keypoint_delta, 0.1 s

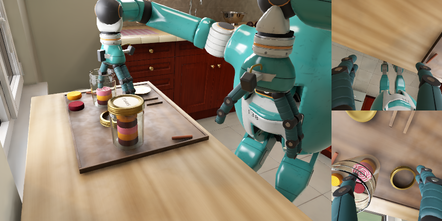R -158 284 709, -1 100 0, 76 1 -65, 126, tips 0 -76 145, 12 74 147, -12 74 146. L 172 233 386, 0 100 0, -71 0 71, 126, tips 0 75 145, 12 -74 147, -12 -74 147. Base. Camera 363, 1 45 89, 100 -2 0

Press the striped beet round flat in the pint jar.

R497502502503501499503499499t500501500i500500500m500500500 L500500500 B500500500
